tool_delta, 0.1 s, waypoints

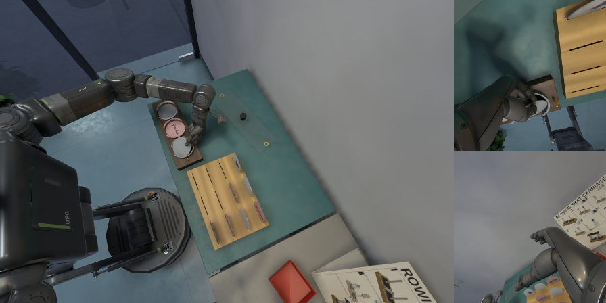R 36 414 -117, 4 14 99, 100 0 -4, 96, tips 15 -12 123, 21 106 124, 4 106 125, -13 107 122, -28 104 102. L -169 778 357, -63 42 -65, -29 -91 -30, 2, tips 15 -38 124, 24 -55 125, 6 -55 125, -10 -43 56, -22 -42 51. Base. Camera 840, -1 92 38, 100 1 0

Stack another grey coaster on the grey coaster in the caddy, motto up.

R500500500500500500500 L500500500500500500511t500505500i500495500m500494500r500503503l501502503 B500501500
